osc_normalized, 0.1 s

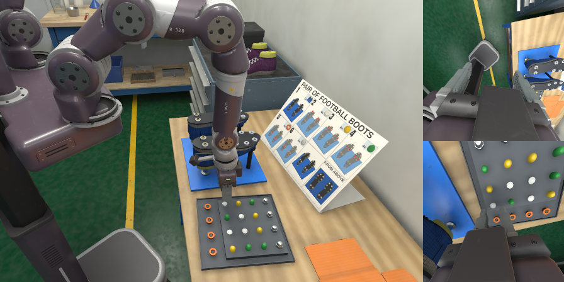R 308 -406 83, 6 -5 -100, -66 -75 0, 29. L 371 137 391, 0 0 -100, 57 -82 0, 94. Base. Camera -140 -749 724, 58 53 -62, 69 -72 3

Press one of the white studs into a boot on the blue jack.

[0.000, 0.004, -0.038, 0.000, 0.000, 0.000, 0.38, 0.000, 0.000, 0.000, 0.000, 0.000, 0.000, -1.00, 0.000, 0.000, 0.000]
